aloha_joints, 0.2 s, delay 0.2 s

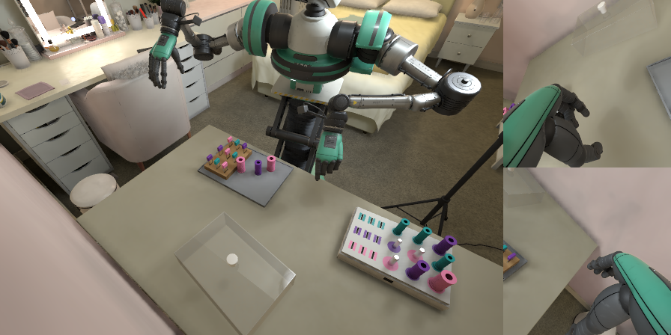R joints -4 63 48 129 74 -98 18, 382 -404 307, 0 0 -100, 100 0 0, 96, tips 15 -12 123, 21 106 124, 4 106 125, -13 107 122, -28 104 102. L joints 76 64 -83 134 38 -82 82, 438 174 120, -1 0 -100, -99 -15 1, 27, tips 15 -17 124, 15 -76 125, 6 -43 74, -10 -40 66, -21 -39 60. Torso joints 235. Base. Camera 1023 209 719, -62 -30 -73, -42 91 -2
[1.331, 1.109, -1.456, 2.333, 0.668, -1.423, 1.435, 0.28, 0.015, -0.017, 0.124, 0.015, -0.076, 0.125, 0.006, -0.043, 0.074, -0.010, -0.040, 0.066, -0.021, -0.039, 0.060, -0.069, 1.106, 0.840, 2.252, 1.296, -1.709, 0.311, 1.00, 0.015, -0.012, 0.123, 0.021, 0.106, 0.124, 0.004, 0.106, 0.125, -0.013, 0.107, 0.122, -0.028, 0.104, 0.102, 0.235, 0.000, 0.000, 0.000]

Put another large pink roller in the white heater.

[1.339, 0.793, -1.511, 2.302, 0.608, -1.559, 1.508, 0.28, 0.015, -0.017, 0.124, 0.015, -0.076, 0.125, 0.006, -0.043, 0.074, -0.010, -0.040, 0.066, -0.021, -0.039, 0.060, -0.072, 1.103, 0.839, 2.253, 1.293, -1.708, 0.310, 1.00, 0.015, -0.012, 0.123, 0.021, 0.106, 0.124, 0.004, 0.106, 0.125, -0.013, 0.107, 0.122, -0.028, 0.104, 0.102, 0.236, 0.000, 0.000, 0.000]
